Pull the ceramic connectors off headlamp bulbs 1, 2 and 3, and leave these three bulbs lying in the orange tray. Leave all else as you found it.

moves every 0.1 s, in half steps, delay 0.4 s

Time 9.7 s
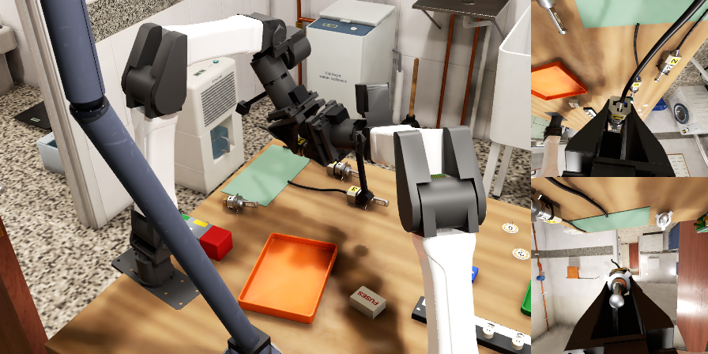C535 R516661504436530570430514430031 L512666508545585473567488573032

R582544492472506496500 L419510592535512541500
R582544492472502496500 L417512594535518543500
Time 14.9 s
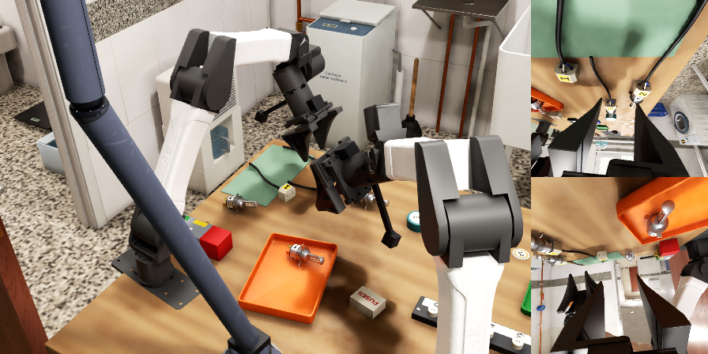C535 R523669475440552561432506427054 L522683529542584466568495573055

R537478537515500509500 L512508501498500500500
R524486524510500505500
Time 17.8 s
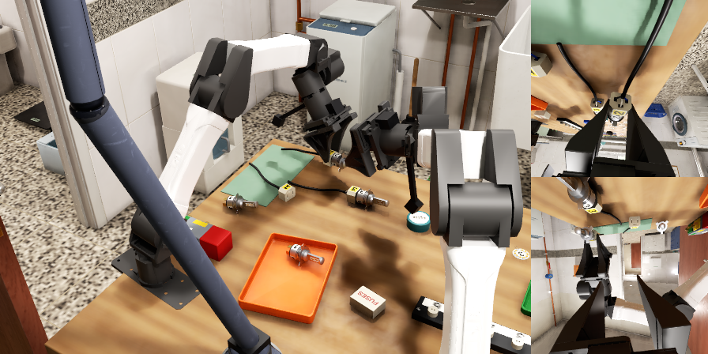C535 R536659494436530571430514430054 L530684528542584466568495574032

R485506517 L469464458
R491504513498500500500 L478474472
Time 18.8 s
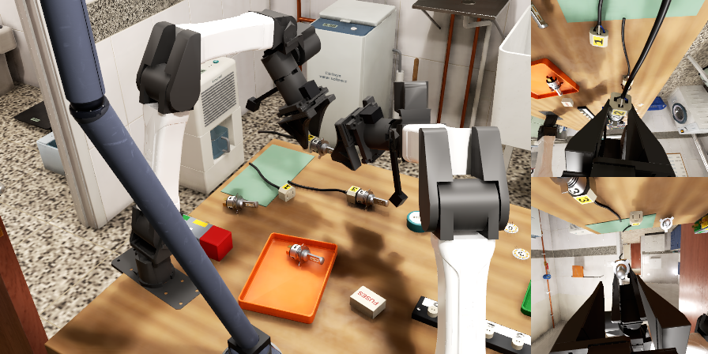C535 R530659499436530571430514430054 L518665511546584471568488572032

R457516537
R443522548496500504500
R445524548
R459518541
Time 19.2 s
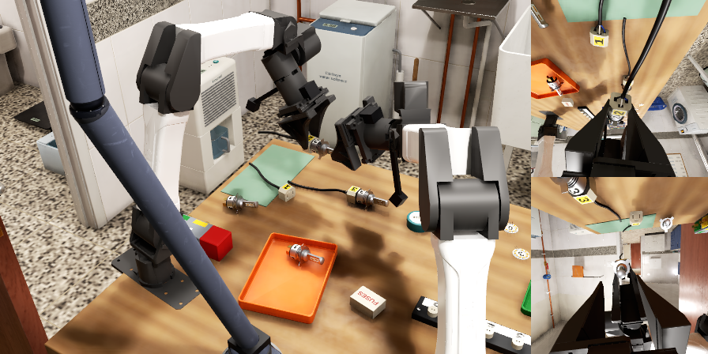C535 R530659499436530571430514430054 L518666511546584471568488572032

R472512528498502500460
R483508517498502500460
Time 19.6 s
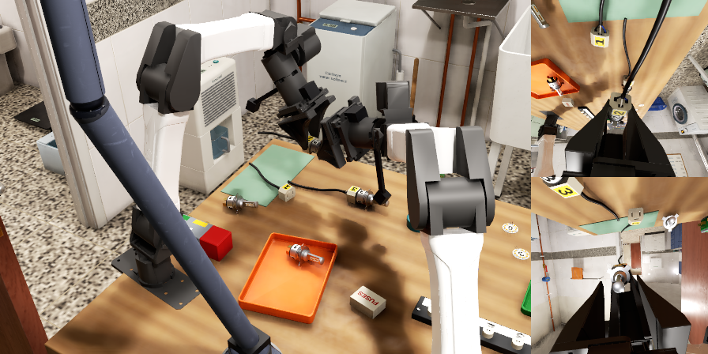C535 R523662505435530570430512430054 L518666511545584471568488572032

R498508504 L496492496502500500500
R518512497494506498500 L481496513509496507500
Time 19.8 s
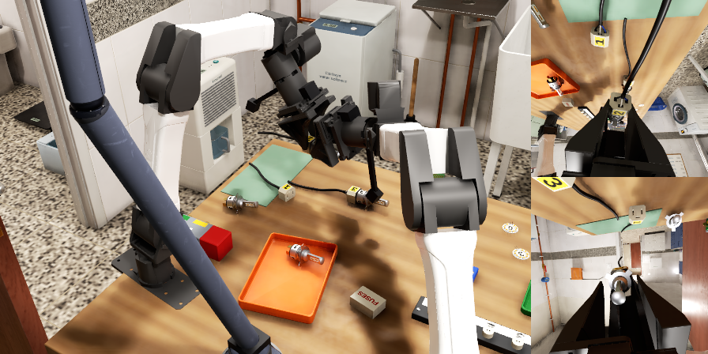C535 R520663508435530570429512430050 L518666511545584471568488572032

R535518489488510499500 L462502533515492515500
R549526484484516497500 L446508550522482522500
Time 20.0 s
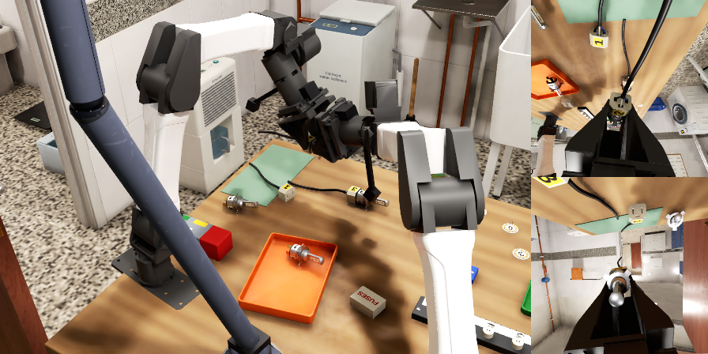C535 R520663509436530570429512430031 L518666511545584471568488572032

R563534483482522495500 L429512567528472528500
R573538481479530494500 L416514579532460532500
R581540484479534494500 L408512589537456533500
R585540486475526494500 L411510593535474536500
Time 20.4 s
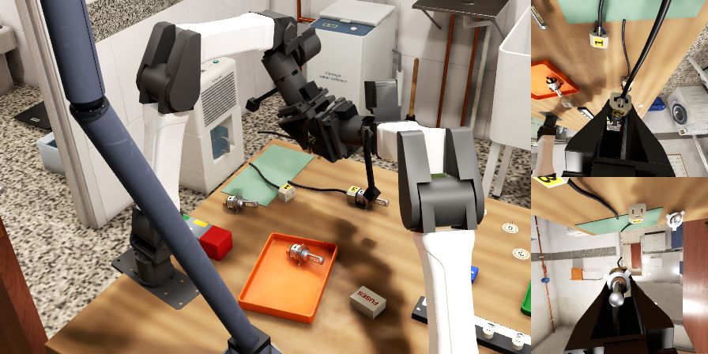C535 R521663509436530571429512431031 L517666512545585472567488573032

R586542492474516496500 L415512597533494540500
R586540492472508496500 L415510597533510540500
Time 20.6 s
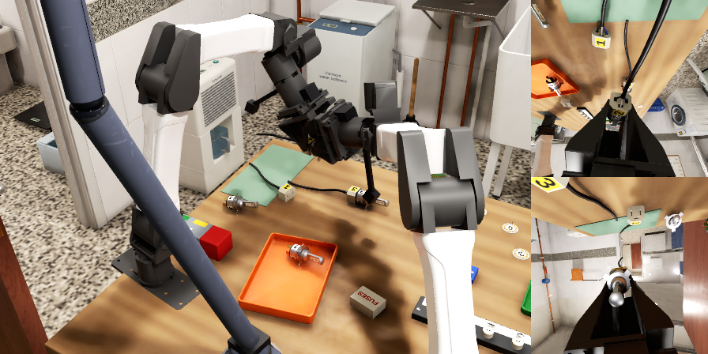C535 R521663508437530571428511431031 L517667512545585474565489575032

R584540492472504498500 L415514597533516540500
R581542488476514496500 L413516593533494538500
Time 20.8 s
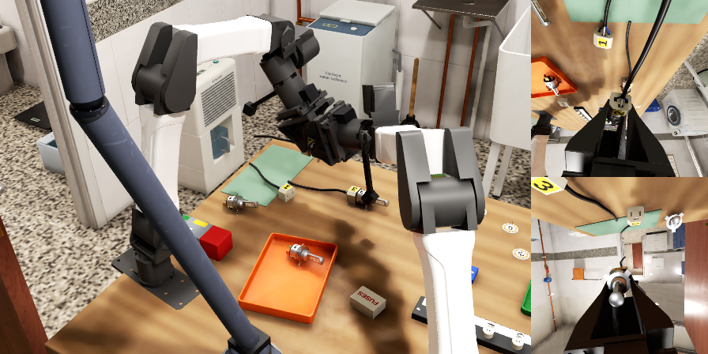C535 R521664508438530572427512432031 L516667512546585475563488577032

R579542484478528496500 L410518589533468534500
R581544482480536496500 L410520589534450532500
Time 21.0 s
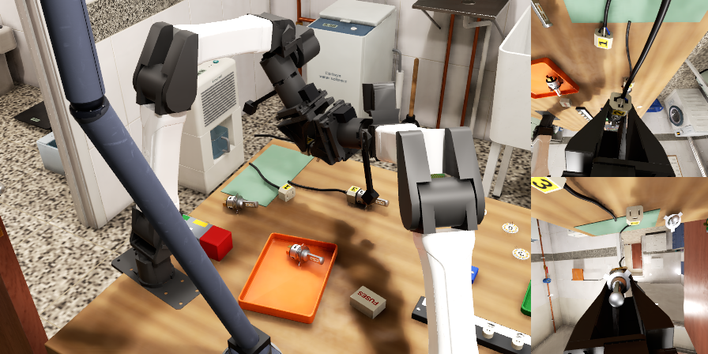C535 R521663508437531571428511431031 L516666512544586473566489574032

R579544480479540494500 L408518587534444532500
R579538484477528494500 L408510587533466536500
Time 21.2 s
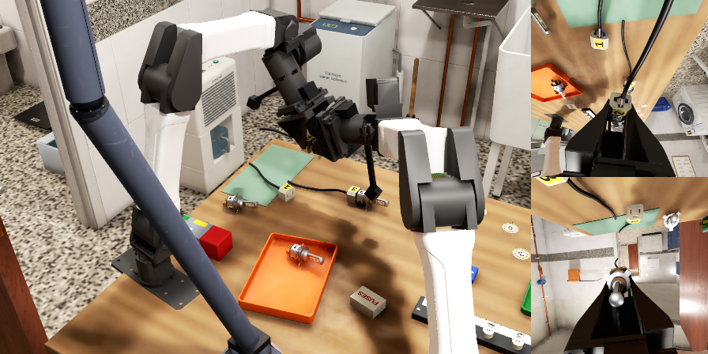C535 R521662508434531569431511429031 L516666513542586471572488569032

R581536488476516496500 L413506591533494538500
R581534488474506498500 L415504591535512539500
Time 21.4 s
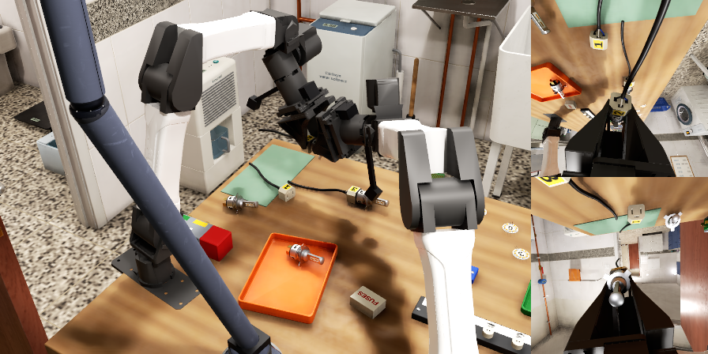C535 R522663509436531570429512430031 L517666513543586473569488572032

R579534490474502498500 L415508593535518539500
R577540488476512496500 L415516591533496536500
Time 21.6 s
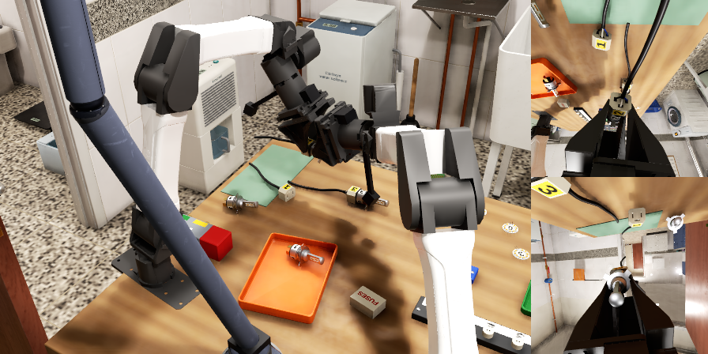C535 R521664508438531573427511433031 L516668513545586475562489578032

R575544484476526496500 L412520585533472534500
R575546484478534496500 L412522585533458534500
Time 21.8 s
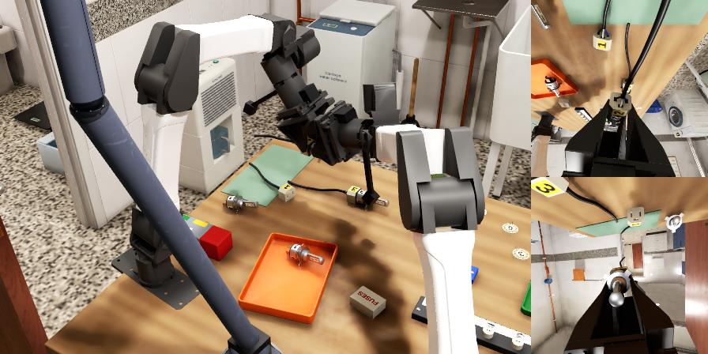C535 R521664508437531571428511432031 L516667512544586474566489574032

R575544482478536496500 L410518585533454534500
L410508583533462534500
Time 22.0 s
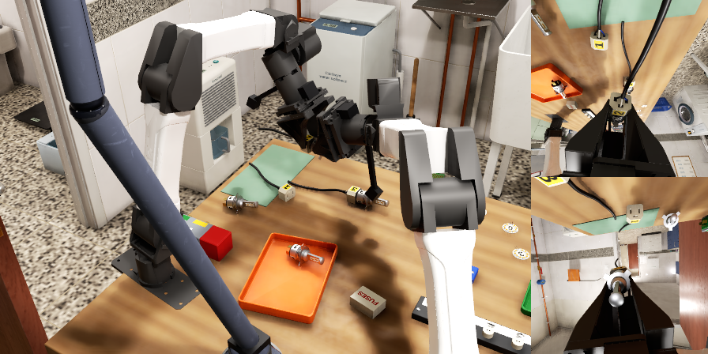C535 R522662508434531568431511428031 L516666513542586471572488568032

R571526487482526495500 L417500576
R544510493 L457494537519486515500
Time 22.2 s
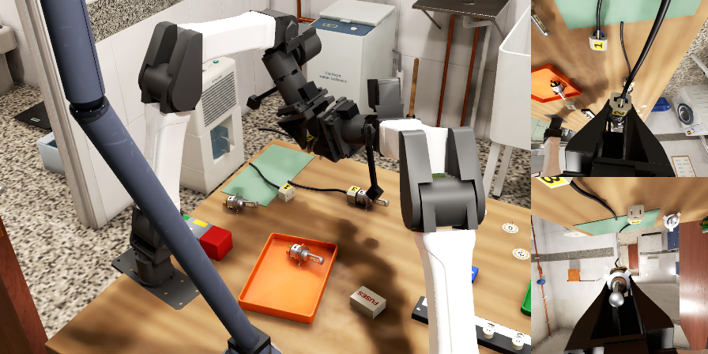C535 R522663508435531569430511429031 L516666513543586473570488571032

hold
L490492507
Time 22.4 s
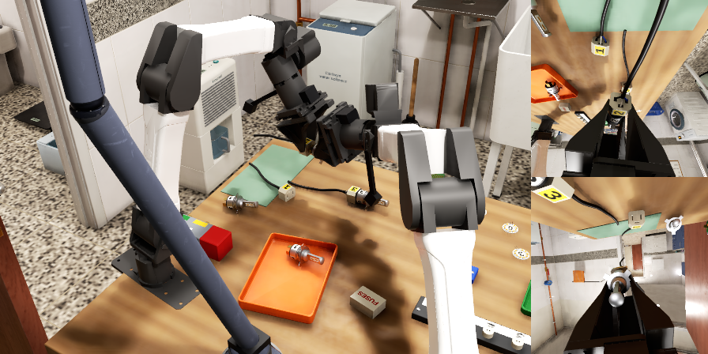C535 R524666508440534572426509434031 L513669516540589480563489577032

hold
hold
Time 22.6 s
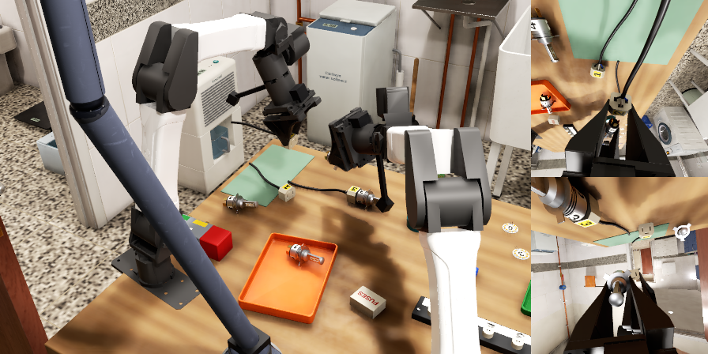C535 R530669507445538575421507439031 L506669523535593488558488581032

hold
R486496477496500498500 L514500505500502498500
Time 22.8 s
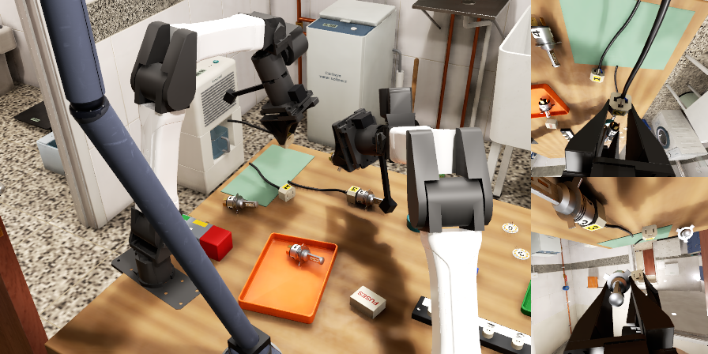C535 R531669507446539575421507439031 L505669523533594491557488581032

R469504456494496494500 L533508506496506494500
R450510425489492493500 L555516512491508493500
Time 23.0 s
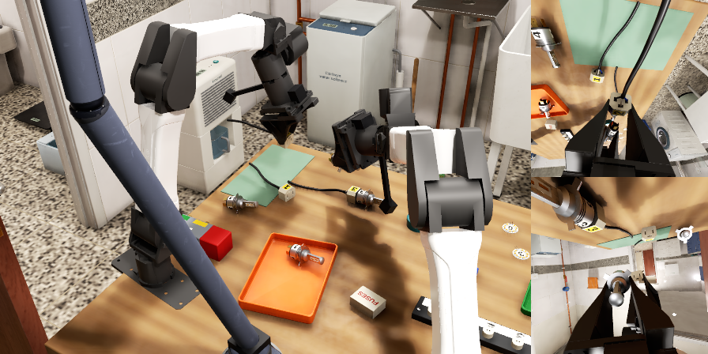C535 R531670507446539574421507439031 L505669523533594491557488581032

R435508405487490491500 L571520517489510489500
R428504391487490491500 L580522522489512489500
R427502387487490489500 L582524524489512489500
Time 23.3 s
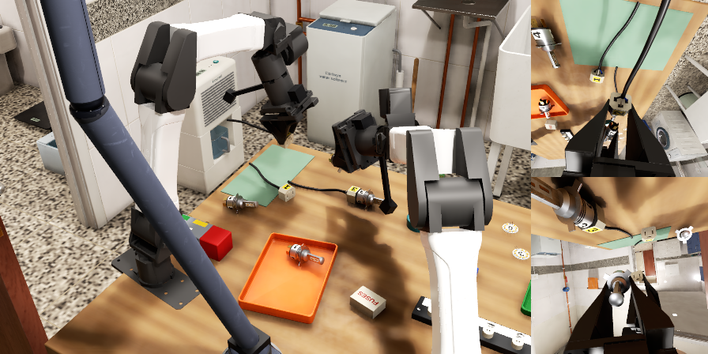C535 R530670506446540574421506439031 L505669523533594491557488581032

R431502383487490489500 L580530524489512489500
R431506379485490489500 L574538521487512491500
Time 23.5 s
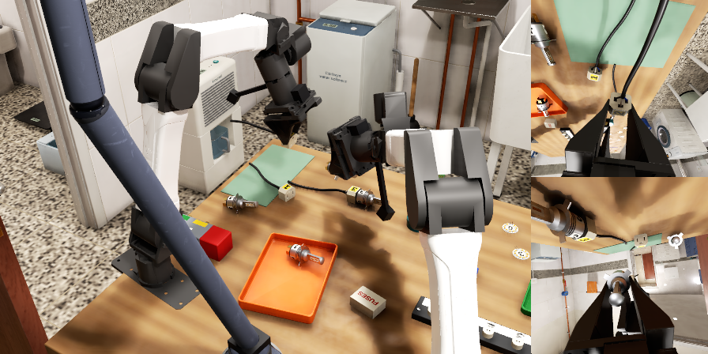C535 R527672501445544572422505437031 L509670524535593488558488580032

R431510377485490491500 L565548515485512493500
R429514379483490489500 L557558514486510497500
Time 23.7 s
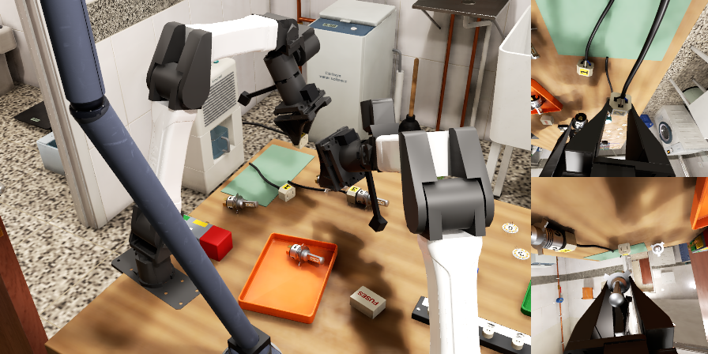C535 R521674492444548568424504435031 L515672526537591484560489579032

R431526387483490489500 L545568509488508499500
R438540398483492487500 L535576507488506501500
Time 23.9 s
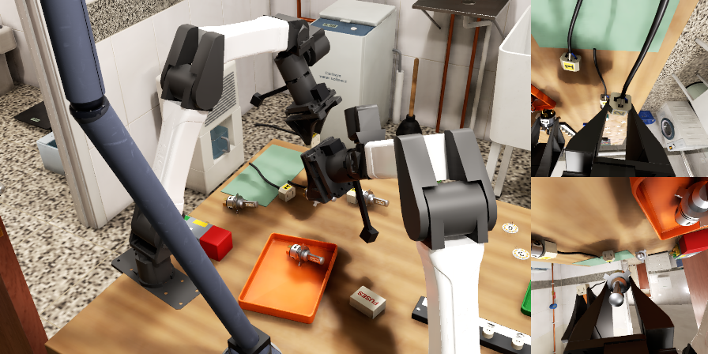C535 R514675482444553564427504432031 L522674528540590481562489578032

R452562421483494485500 L524572502490504503500
R468576448483496485500 L518564503492504503500
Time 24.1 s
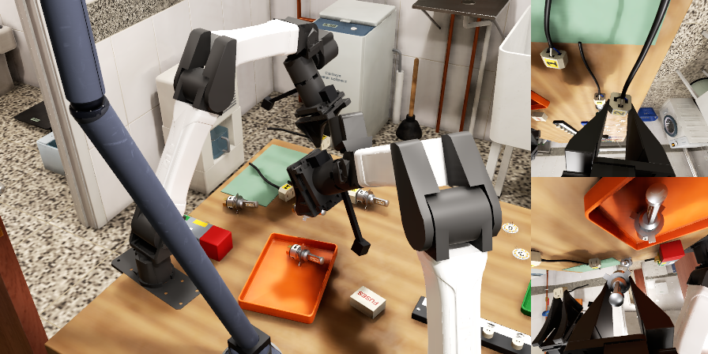C535 R508676472444558559429502430031 L527678530541588476564491576032

R482566473487498489500 L514546501
R493556486491498491516 L512530501498504498516
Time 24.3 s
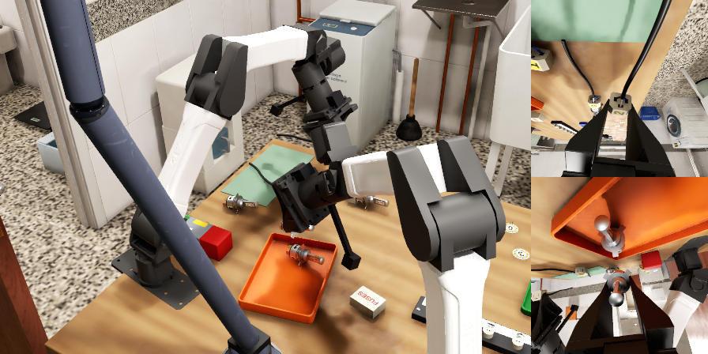C535 R502678463444562554431501427031 L531683531540587473566493575032

L512516501498502498500
hold
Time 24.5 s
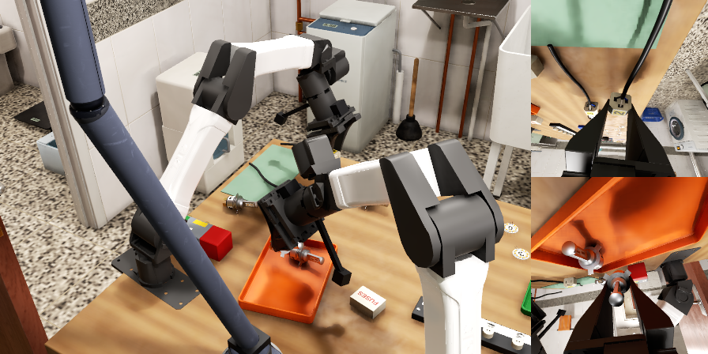C535 R498683455445568549433500426031 L532689532539587469566497575032

R500516496498500498500
R502510494 L506504496498502498500
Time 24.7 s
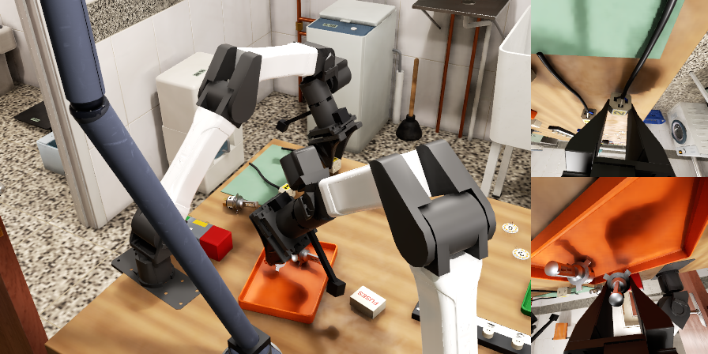C535 R496688453447571546434499425031 L532694532537587467567499574032

R509486489500500502500 L501482492500502496500
R519458485504498504507 L499456484504500494507
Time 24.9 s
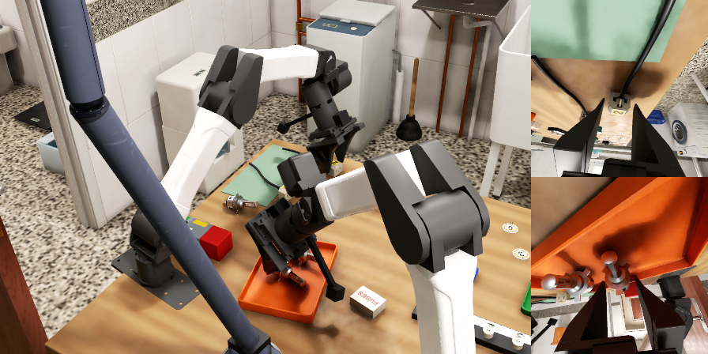C535 R495691452448572545434499425047 L533695532537587467567499574048

R539426485509498509500 L503428462503496492500
R566408495517498513500 L511410437503492490500
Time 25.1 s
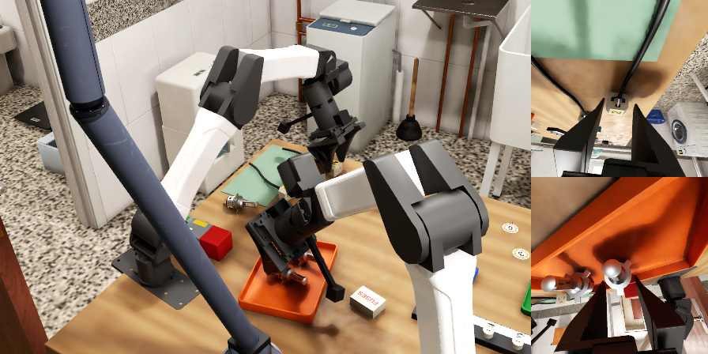C535 R495691452448572545434499425047 L533695533538587467567499574048

R591410511523498516500 L523426408499488492500
R604426520527496516500 L530456387492486495500
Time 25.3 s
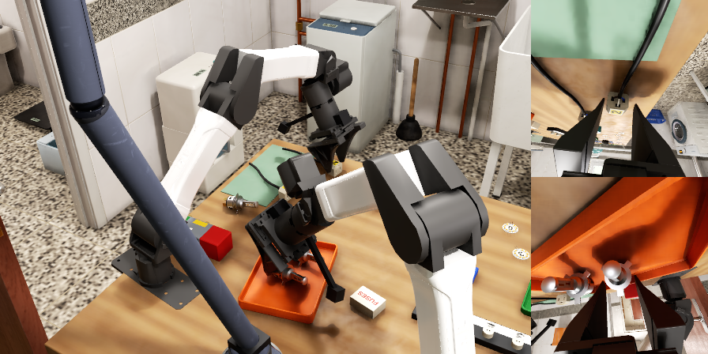C535 R496691452448572545434499425047 L533694533538587467567499574048

R608444526527494518500 L526488388488488499500
R609452532527494516500 L519502406488490501500
